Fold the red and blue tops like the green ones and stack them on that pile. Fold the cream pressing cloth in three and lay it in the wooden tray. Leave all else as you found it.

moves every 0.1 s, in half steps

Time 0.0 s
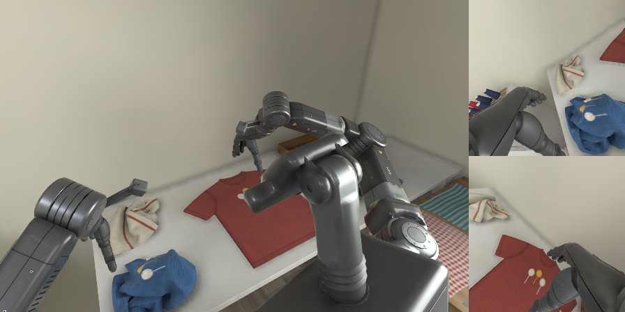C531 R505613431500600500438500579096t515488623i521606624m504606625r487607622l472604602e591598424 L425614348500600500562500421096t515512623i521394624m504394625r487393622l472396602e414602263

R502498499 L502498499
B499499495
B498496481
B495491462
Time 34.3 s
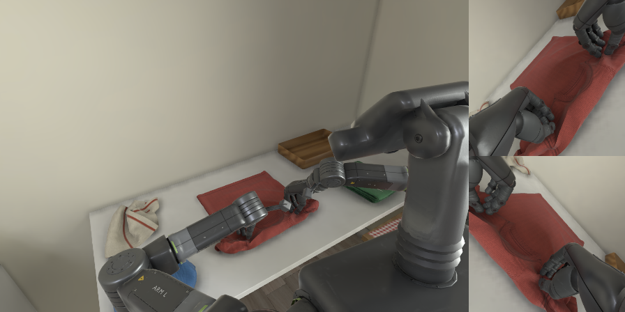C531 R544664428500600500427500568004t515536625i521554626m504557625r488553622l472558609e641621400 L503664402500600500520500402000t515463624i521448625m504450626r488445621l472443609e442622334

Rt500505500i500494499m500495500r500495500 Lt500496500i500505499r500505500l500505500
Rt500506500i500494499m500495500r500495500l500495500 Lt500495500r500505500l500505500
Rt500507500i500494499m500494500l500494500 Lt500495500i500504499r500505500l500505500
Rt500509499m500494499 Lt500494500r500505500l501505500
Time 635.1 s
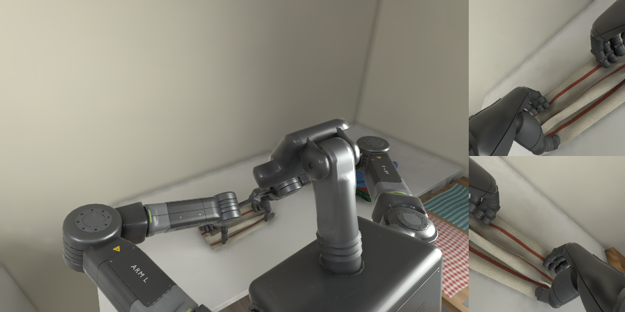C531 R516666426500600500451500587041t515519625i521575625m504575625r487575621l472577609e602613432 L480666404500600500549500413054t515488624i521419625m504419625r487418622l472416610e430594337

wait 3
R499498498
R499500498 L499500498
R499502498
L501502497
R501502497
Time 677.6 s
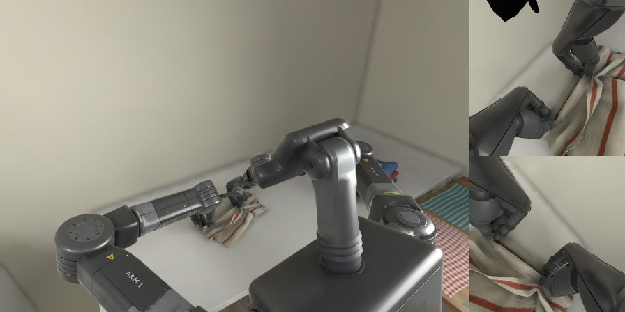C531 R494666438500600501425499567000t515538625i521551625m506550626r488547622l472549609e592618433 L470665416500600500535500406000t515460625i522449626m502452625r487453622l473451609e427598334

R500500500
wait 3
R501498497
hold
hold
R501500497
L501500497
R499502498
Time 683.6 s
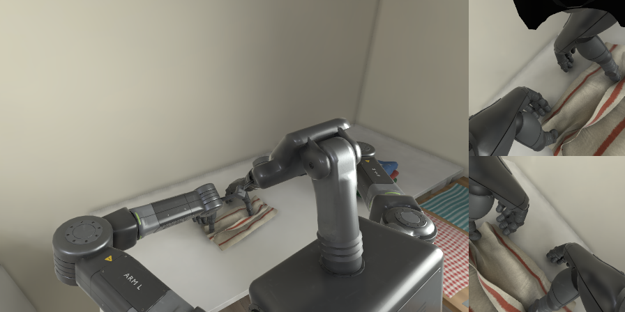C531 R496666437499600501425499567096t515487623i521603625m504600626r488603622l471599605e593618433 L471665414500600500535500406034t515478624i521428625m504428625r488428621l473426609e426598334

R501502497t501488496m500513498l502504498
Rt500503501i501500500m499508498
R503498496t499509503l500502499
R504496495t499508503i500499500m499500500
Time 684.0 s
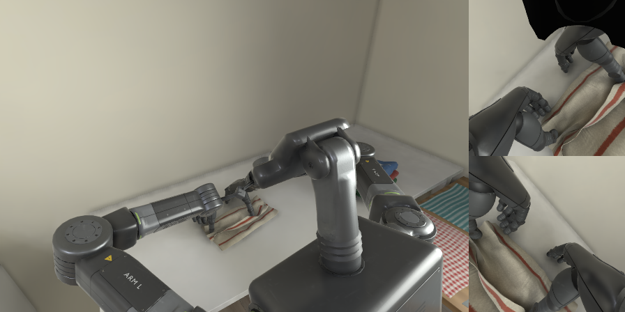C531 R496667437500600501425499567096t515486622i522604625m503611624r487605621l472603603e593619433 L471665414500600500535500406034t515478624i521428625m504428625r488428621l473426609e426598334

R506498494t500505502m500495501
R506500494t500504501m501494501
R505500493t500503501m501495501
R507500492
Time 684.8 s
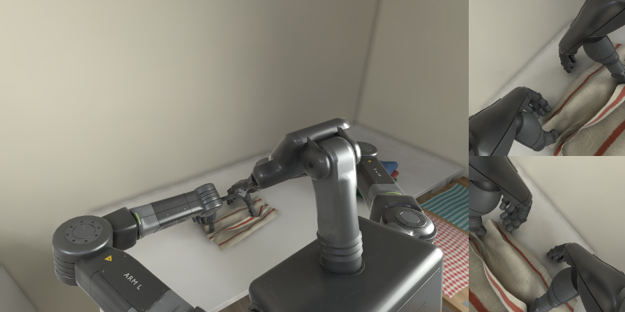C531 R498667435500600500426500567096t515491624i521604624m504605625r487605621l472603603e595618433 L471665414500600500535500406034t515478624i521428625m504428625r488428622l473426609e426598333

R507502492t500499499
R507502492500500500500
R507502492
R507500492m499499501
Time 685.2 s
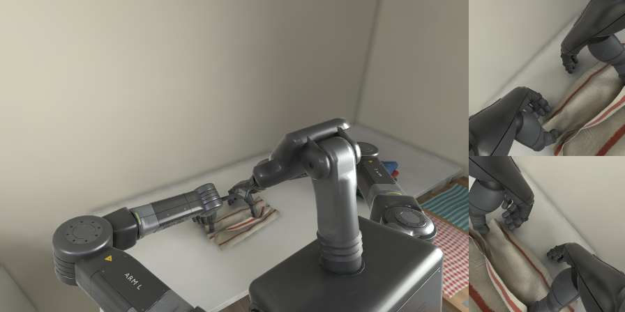C531 R499667434500600501426499567096t515490623i521604624m504606625r487605621l472603603e596619433 L471665414500600500535500406034t515478624i521428625m504428625r488428621l473426609e426598333

R508500493t500499500
R508502493
R506502494
R505502493t500500499m500497500
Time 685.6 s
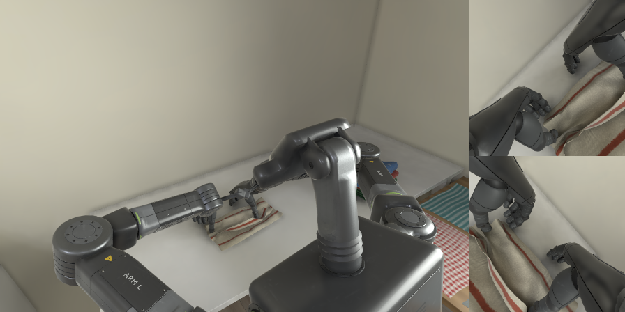C531 R500667433499600501426499567096t515490623i521604624m503606625r487605621l472603603e597619433 L471665414500600500535500406034t515478624i521428625m504428625r488428621l473426609e426598333

R507502492
R507502492t501501499m501496500
R507502492t501502501
R507502492t501503501
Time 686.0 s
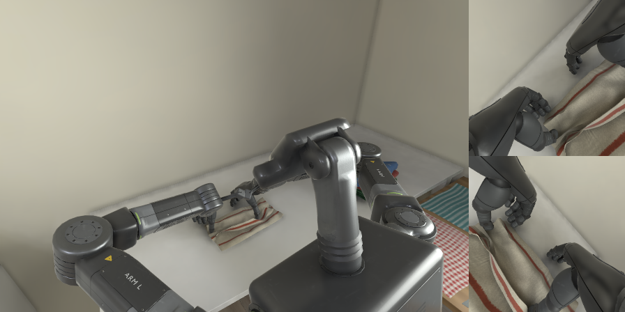C531 R501667432499600501426499567096t515491623i521604624m504604625r487605621l472603603e598619433 L471665414500600500535500406034t515478624i521428625m504428625r488428621l473426609e426598333

R507502492t501503501m500497501
R505502493
R505502493
R507502492
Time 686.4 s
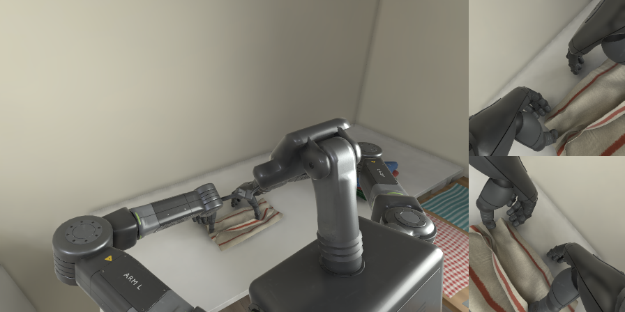C531 R502667431500600501426499567095t516494623i521604624m504604625r487605621l472603603e599619432 L471665414500600500535500406034t515478624i521428625m504428625r488428622l473426609e426598333

R507502492
R507502492
hold
R504500495m500499500
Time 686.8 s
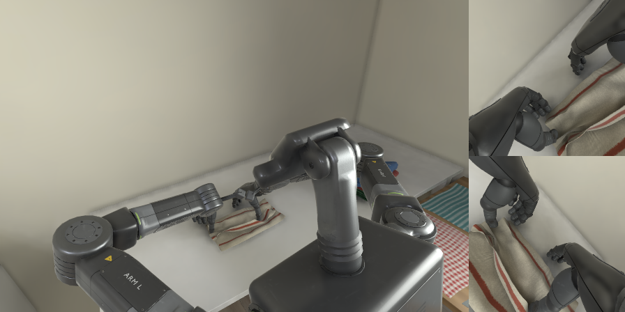C531 R503667430500600501426499567095t516494624i521604624m504604625r487605621l472603603e599619432 L471665414500600500535500406034t515478624i521428625m504428625r488428622l473426609e426598334

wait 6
Rt499500500
Rm500500501
hold
hold
R499502498
hold
hold
Rm500501499
hold
hold
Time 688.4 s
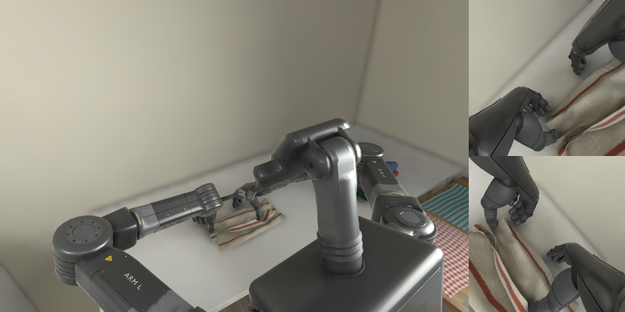C531 R504667430500600501426499567095t515494624i521604624m504604625r487605621l472603603e600619432 L471665414500600500535500406034t515478624i521428625m504428625r488428622l473426609e426598334

Rm500501500
Rm500501500
hold
Rm500501500
hold
hold
Rt501500500
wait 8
Rm500501501 L497486495t500497500i500502500m500503500r500503500l500503500
L493476492500502500500t500495500i500504500m500505500r500505500l500506500
L493468490t500495500m500505500
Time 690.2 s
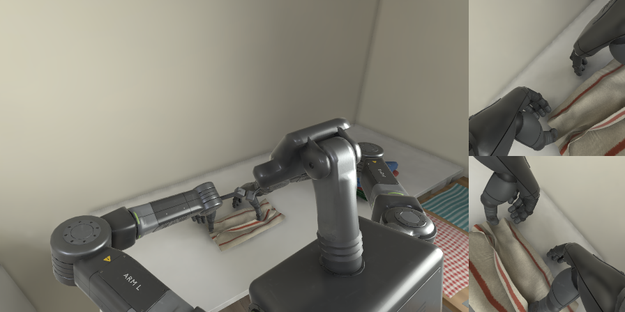C531 R504667430500600501426499567095t516494623i521604624m504604626r487605621l472603603e600619432 L470663413500600500534500406030t515475624i521430625m504431625r488431622l472429609e426597332

L493470490501504502500t500495500i500504500m500505500r500504500l500504500
L495472491i500504500
L498476492503504501500t500492498i500504499m500502499
L505480488t500499500i500501500m500501500
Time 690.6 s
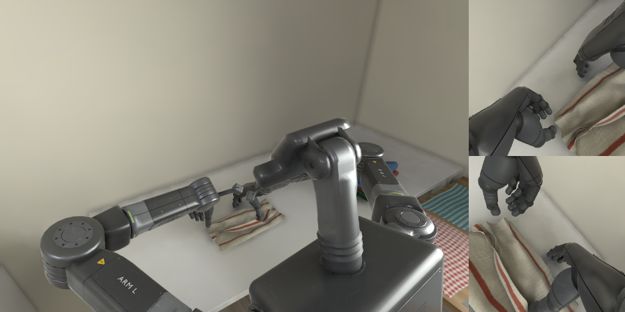C531 R504667430500600501426499567095t516494623i521604624m504604626r487605621l472603603e600619432 L469659412499600501533501405020t515471624i521435625m504436625r488435621l472432609e425595330

L516486482t500495499i500502500m500502500
L529488473500502500500t501489497i500506499m500504499
Rm500501499 L537492468t500503501i500500501m500499500e506486503
L541492466e507486505
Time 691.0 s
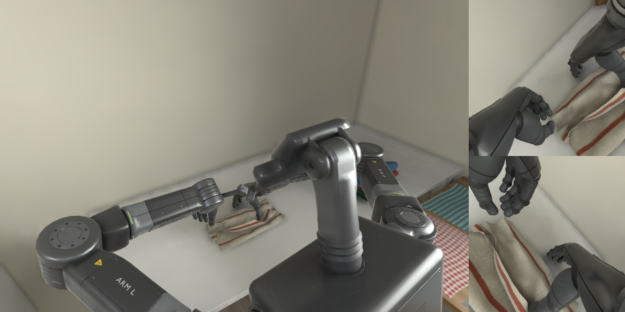C531 R504667430500600501426499567095t516494623i521604624m504605626r487605621l472603603e600619432 L474656407500600502531502405008t516462622i521439625m504438625r488435621l472433609e425593329

L543496470498502501500e511488512
L543500483i500499500e516490521
L542506498t500501500e519500531
L534512504e520506532
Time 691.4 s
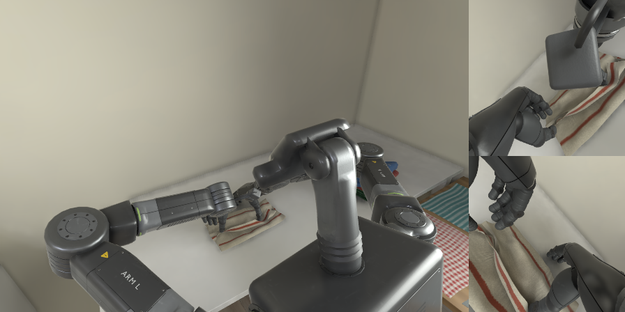C531 R504667430500600500426500567096t516494623i521604624m504605625r487605621l472603603e599619432 L482656404499600501530501405020t515471625i521436626m504436625r488435621l472433609e428591333

Rm500499500 L524514507e513508525
L514518504
Rt500501500m500499501 L505520502
L501526497
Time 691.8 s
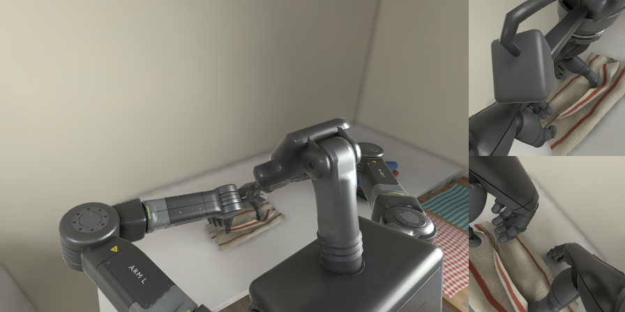C531 R504667430500600500426500567096t516494623i521604624m504605625r487605621l472603603e599619432 L486660405499600501530501405020t515471625i521436626m504435625r488435621l472433609e430593336

L499524498
Rt499500500 L501514497
hold
Rm501499500
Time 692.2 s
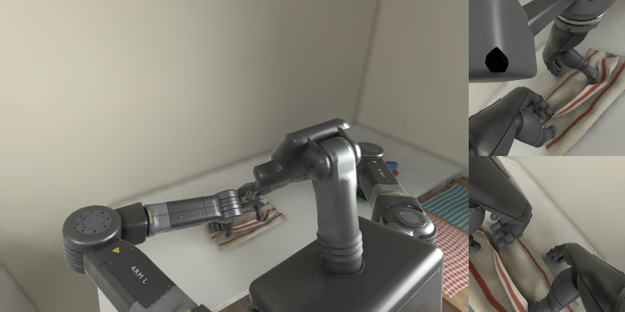C531 R503667430500600501426499567096t515494623i521604624m504605625r487605621l472603603e600619432 L486663405499600501530501405020t515471625i521436626m504435625r488435621l472433609e430595337

L499498498
Rt500501500m501498500
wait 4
Rt500500501
Rm500498501
hold
hold
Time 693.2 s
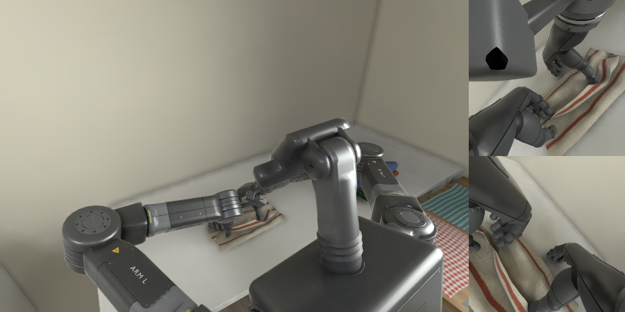C531 R503667430500600500426500567096t515493624i521604624m504604625r487605621l472603603e599619432 L485663405499600501530501405020t515471625i521436626m504435625r488435621l472433609e430595337

hold
Rm499499500
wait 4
Rt501500499
hold
hold
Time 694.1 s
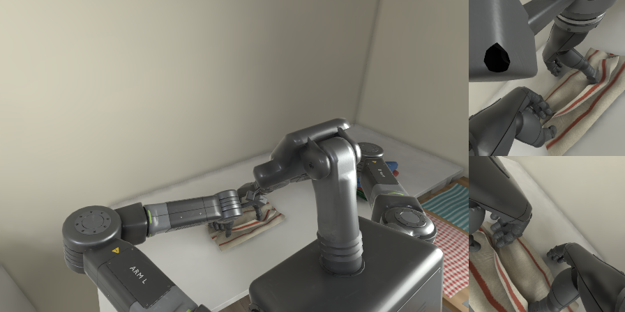C531 R503667430500600501425499567096t516494623i521604624m504604625r487605621l472603603e599619432 L485663405499600501530501405020t515471625i521436626m504435625r488435621l472433609e430595337

Rt501500500
hold
hold
hold
Rt500501500
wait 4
Rm500499500
Lt500495500i500506500m500505500r500505500l500504500
L499500498
Rm500499501 L499500498502500499500t500495500i500506500m500505500r500505500l500504500
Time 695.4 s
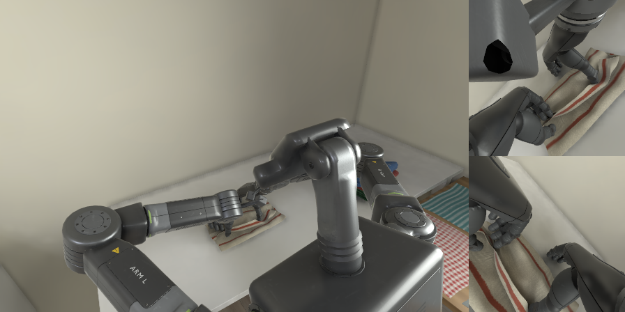C531 R503667430500600501426499567096t516493623i521604624m504604625r487605621l472603603e600619432 L485664405499600501530501405011t515467625i521441626m504440625r488439622l472436609e430596337

L499502498t500495500i500506500m500505500r500505500l500504500
L500500500502502499500t500495500i500506500m500505500r500505500l500504500
Lt500495500i500507500m500505500r500505500l500504500
Lt500495500i500507499m500505500r500505500l500504500
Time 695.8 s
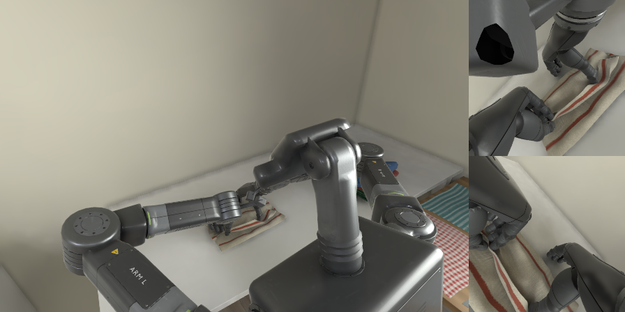C531 R503667430500600501426499567096t516493623i521604624m504604626r487605621l472603603e600619432 L485664405500600502529502404001t515462625i521447626m504445625r488444622l472440609e429596337

L499498498t500495500i500507498m500505500r500505500l500504500
Lt500493500m500506500r500505500l500504500
Lt500492499m500506499r500505500l500504500
Lt501490497i499505499m500502499r500504500l500507500
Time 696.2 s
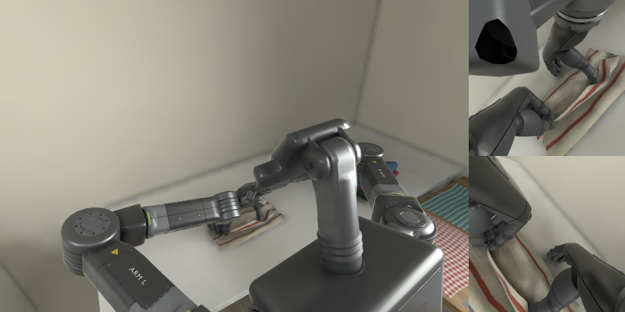C531 R503667430500600501426499567096t516493623i521604624m504604626r487605621l472603603e600619432 L485664405500600502529502404000t514460626i522449626m503450626r488451622l472446609e429596337

Lt503476490i498513495m501506497
Lt505464481i497520490m501509494l501504500
Lt506461478i497522489m501510494
Rm500500499 Lt506463479
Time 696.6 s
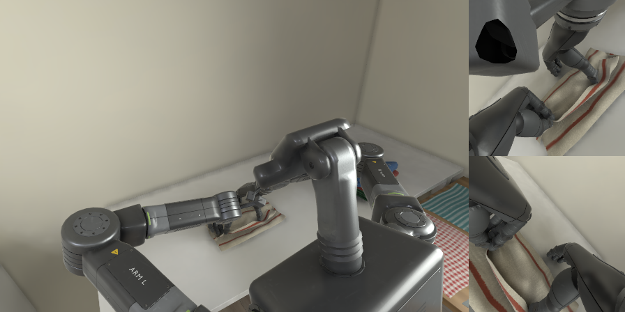C531 R503667430499600501426499567096t516493623i521604624m504604626r487605621l472603603e600619432 L485664405500600502529502404000t514456624i522449626m503451625r488453622l472451609e429596337

Lt506466480
hold
Lt506467481
hold
Rt499500500m500499501
hold
R502496499501500502500 L501494497
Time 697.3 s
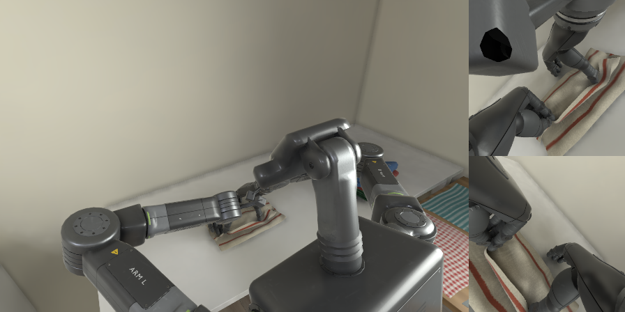C531 R503667430500600500426500567096t516493623i521604624m504604625r487605621l472603603e599619432 L485664405500600502529502404000t513453623i522450626m502449625r488453622l473451609e429596337

R502490499503502505500 L502490495
R504486498506504506500 L502486495501500502500
R503482496507504508500t500499501 L503486494
R503484496507502508500t500497501m500501500 L503488494503498501500
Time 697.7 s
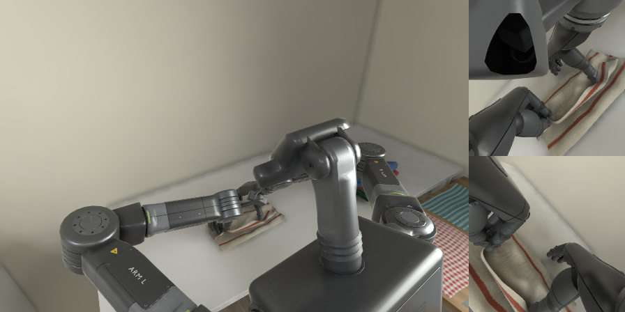C531 R504664430495600504427494568096t515492623i521604624m504604625r487605621l472603603e601619432 L486662405499600502529502404000t513453623i522450625m502449625r488453622l473451609e429595336

R504486498507502508500 L503488494503498501500
R505492497506504506500t500498500 L502490492
R507494496504506503500 L504490491
R512494493503506501500 L505492488503500501500
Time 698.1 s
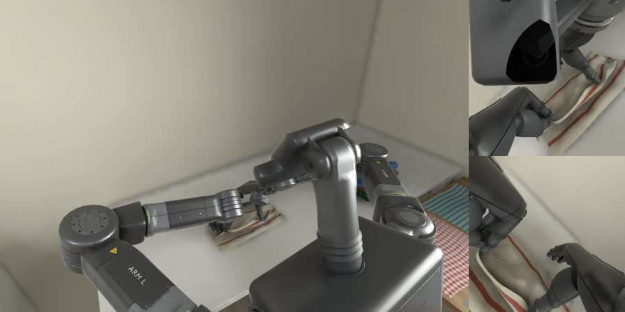C531 R505663430492599507429490570096t515490624i521604624m504605625r487605621l472603603e603619432 L486660404499600503530504405000t513453623i522450626m502449625r488453622l473451609e429594336

R516494491503508501500 L505490488
R520494491504508503500 L505492488e501490497
R524496489504508503500 L505492488
R525498491501508502500 L505496488
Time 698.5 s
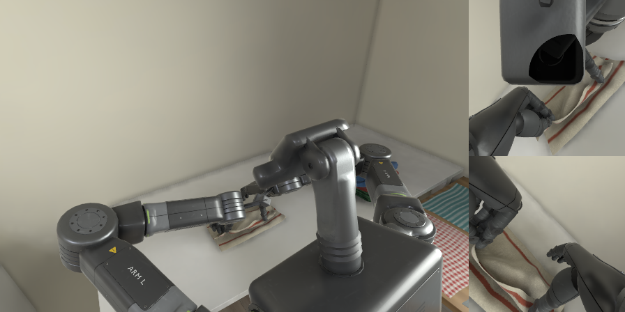C531 R509663429491599510433487573096t515490624i521604624m504605625r487605621l472603603e605620431 L487659402498600505530505405000t513453623i522450625m502449625r488453622l473451609e429593336

R523498492501506502500 L506496490501500502500
R522498495500506500500 L504496491503500501500
R521498497 L503498494
R520498496500504500500 L501498493
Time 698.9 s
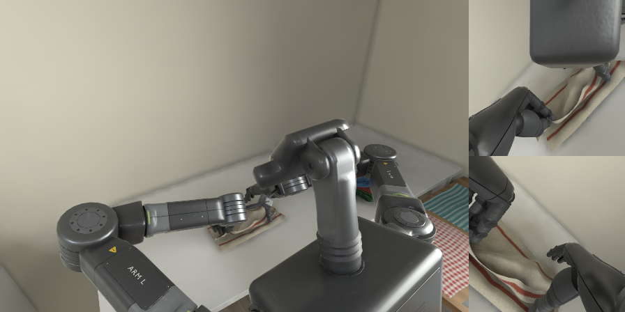C531 R513663428491599510436487576096t515490624i521604624m504605625r487605621l472603603e608620430 L488659401498600506530506405000t513453623i522450625m502449625r488453622l473451609e430592335

R519498497500504500500 L502498495
R519498497 L503498494
R517496498500504500500
R517496498 L502498495
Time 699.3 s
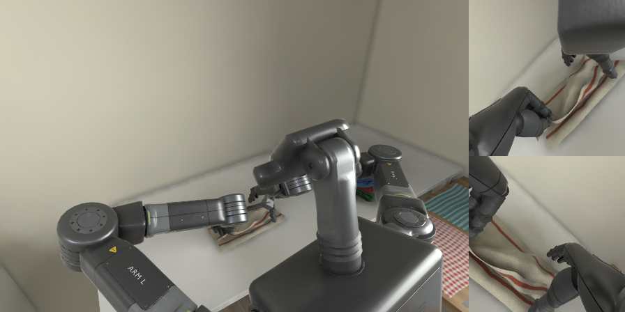C531 R517662428491599510438487577096t515490624i521604624m504605625r487605621l472603603e612620429 L489659400498600506530506405000t513453623i522450625m502449625r488453622l473451609e430592336

R516498500502504499500 L500498496503500501500
R513498500 L500498496
R512498501
R512498501500502500500
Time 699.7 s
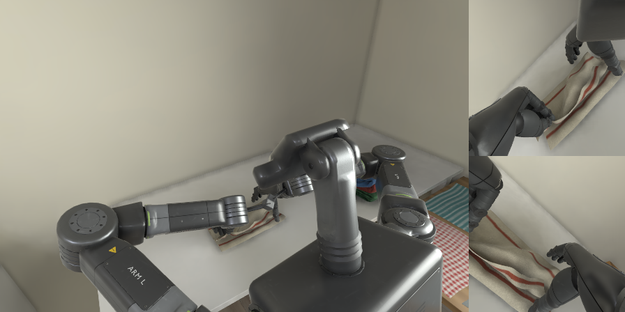C531 R520662429492599511439486578096t515490624i521604624m504605625r487605621l472603603e614620429 L489659400498600507530507405000t513453623i522450625m502449625r488453622l473451609e429592335

R511498499
R506498499
hold
hold
hold
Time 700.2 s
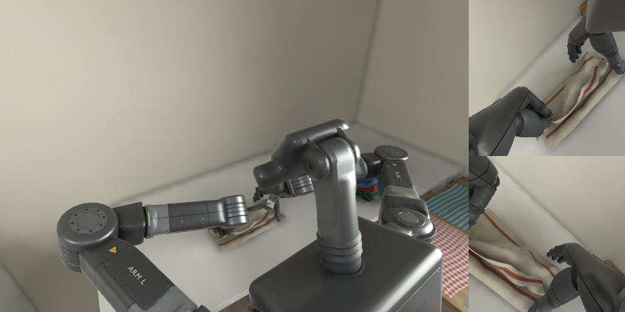C531 R521663429492599511440486579096t515490624i521604624m504605625r487605621l472603603e616620428 L489659400498600507530507405000t513453623i522450625m502449625r488453622l473451609e429592335

R501492497t500505501i500492501m500495500r500495500l500496502
R501488497499498498500t500510501i500486501m500490500r500489500l500492504e500488500 L500498496500502500500
R498486496499496498500t500512501i500486501m500488500r500488500l500492504 L500496496500504500500
R498486496497496499500t500511500i500488500m500488500r500488500l500493503
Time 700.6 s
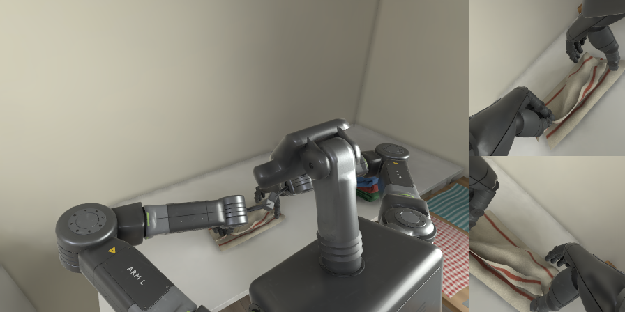C531 R521661429492599510438488578076t515501625i521589626m504594625r487593621l472595607e616618428 L489659399498600507528507404000t513453623i522450625m502449625r488453622l473451609e429592335

R498486496496496497500t500510500i500489500m500488500r500488500l500492503 L499496498500504500500
R498484496498496496500t500509500i500489500m500488500r500488500l500490502
R497482495499494498500t500510500i500489500m500488500r500488500l500487501 L497496499499504498500
R496484493497494499500t500509500i500488500m500488500r500488500l500488500 L496496497499504498500
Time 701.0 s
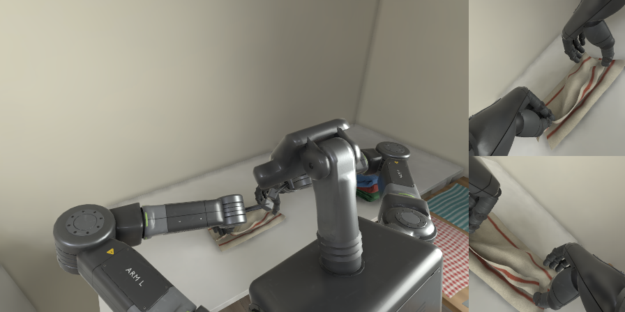C531 R521658428493599508436490576050t515512625i521576626m504579626r487578622l472581609e616617428 L488658399498600506526506404000t513453623i522450625m502449625r488453622l473451609e429592334

R496486493496494497500t500509500i500494500m500488500r500489500l500489500 L496496497499504498500
R495488491496494497500t500509500i500495500m500494500r500495500l500495500 L499496498500504500500
R493490492498492496500t500502500m500499500r500496500l500495500 L499496498500506500500
R493492490498492496500t501508498i500493499m500497499l500497500 L499496498500506500500
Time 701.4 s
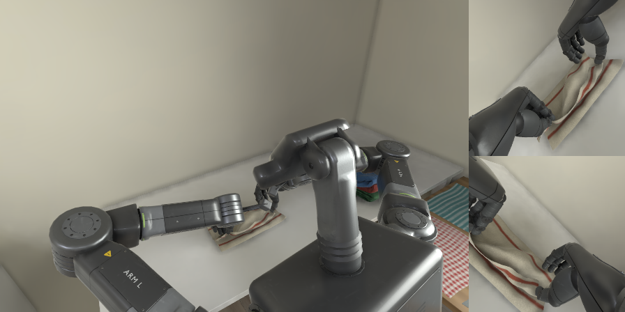C531 R520657427495600505432493573035t515520625i521569626m504571626r488570622l472573609e615616428 L488658399499600506523506403000t513453623i522450625m502449625r488453622l473451609e428592333

R491496487498492496500t500502500i500499500m500498500l500498500 L498496496499506498500
R490498482496492497500t500505499i500498499m500498499l500499500 L498496496499506498500
R489498479497492499500t501515497i499494498m500496499 L496496497498506501500
R488498477499492498500t500502500i500501500m500499500 L496494497498506501500
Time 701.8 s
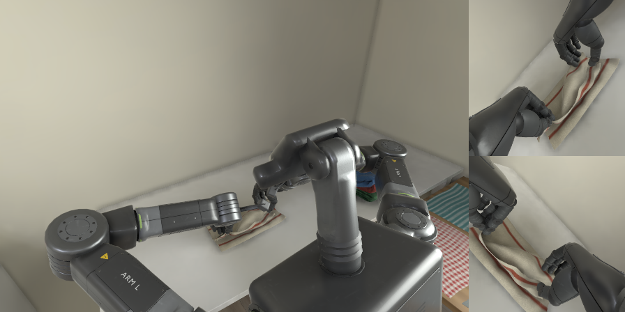C531 R518656424496600503428495569019t516531623i521563624m504567624r488569622l472571609e613616429 L488658399499600504519505402000t513452623i522450625m502449625r488453622l473451609e427593332

R487498475499492498500t500508499i500497500m500498500 L497494499500506500500
R486498478498492496500t499493502i500505502m500502501 L499494498500506500500
R488498482498492496500i500503501 L499496498500506500500
R489498483499492498500 L498496496500506500500
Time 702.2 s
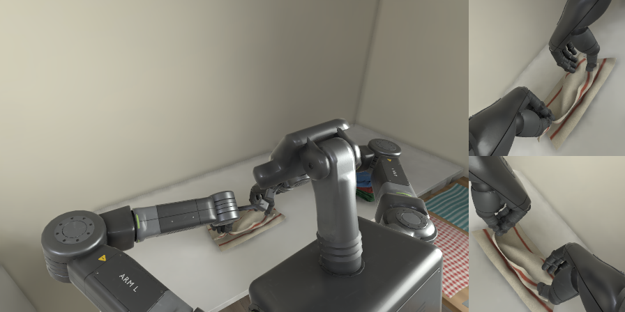C531 R515657420498600502425497566026t515527624i521567626m504568625r488569622l472571609e610615430 L487657399499600504515504401000t513452623i522450625m502449625r488453622l473451609e426592331

R492498486497494499500
R493498488497494499500 L501498497499504498500
R496500493
R496504493 L499498498
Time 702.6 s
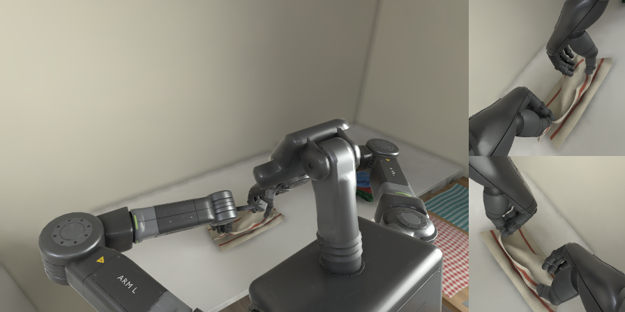C531 R514657418499600501422498563028t515525625i521568626m504568625r488569622l472571609e608615431 L487657399500600504513503401000t513452623i522450625m502449625r488453622l473451609e426593330

R499508494
R499510494
Re500498500
R499502498
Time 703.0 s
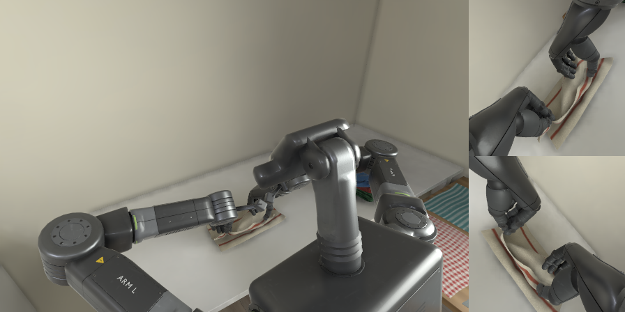C531 R514659418499600501422499563028t515525625i521568626m504568625r488569622l472571609e608616431 L487657399500600504513504401000t513452623i522450625m502449625r488453622l473451609e425593330

hold
hold
hold
R501500493
R501500490
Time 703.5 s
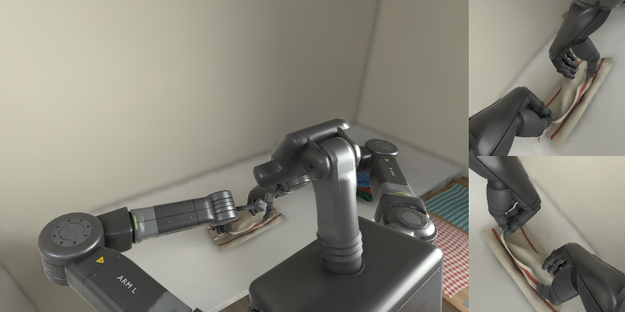C531 R514659417498600501422498563028t515525625i521568626m504568625r488569622l472571609e608616431 L487657399500600504513503401000t513452623i522450625m502449625r488453622l473451609e425593330

R500502487499498498500
R500504487
R498508488
R499510489499500498500
